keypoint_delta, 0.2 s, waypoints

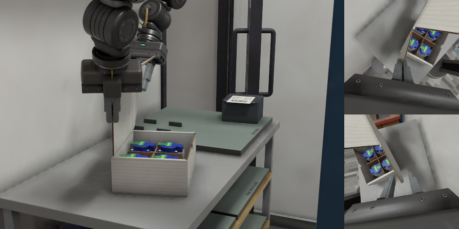R -95 229 1245, -23 84 -48, -91 -2 40, 35. L -120 232 925, -7 90 43, 99 1 14, 2. Base. Camera 424, 0 24 97, 100 0 0

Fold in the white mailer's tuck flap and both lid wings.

R508500498469500514530501487 L501499500494499500503499501 B500500500
